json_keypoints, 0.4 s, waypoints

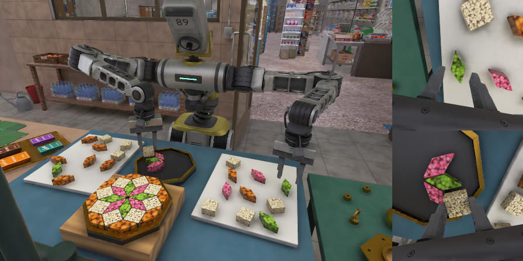R 363 -66 70, 0 0 -100, 55 -83 0, 38. L 375 425 67, 0 0 -100, -23 -97 0, 43. Base. Camera 1028 349 518, -85 -29 -44, -32 95 0
{"right": {"points": [362.6, -65.4, 189.9, 346.5, -41.4, 69.9, 378.6, -89.9, 70.0]}, "left": {"points": [375.4, 425.0, 186.7, 368.1, 394.0, 66.7, 382.3, 455.6, 66.6]}, "base": [0.0, 0.0, 0.000]}

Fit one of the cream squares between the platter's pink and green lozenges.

{"right": {"points": [363.6, -60.4, 170.6, 348.3, -37.7, 50.6, 378.7, -83.7, 50.7]}, "left": {"points": [369.2, 424.9, 161.4, 361.3, 394.2, 41.4, 376.6, 455.5, 41.4]}}
